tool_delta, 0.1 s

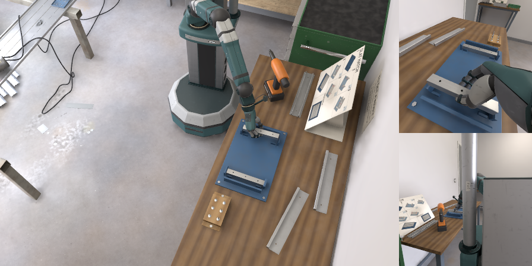R 255 1478 921, 54 84 -3, -36 21 -91, 20, tips 15 27 124, 24 61 126, 7 62 125. Base. Camera 1542, -3 85 53, 100 3 0

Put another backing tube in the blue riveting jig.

R498501501502498502485t502523493i498489496m499489495 B500500500
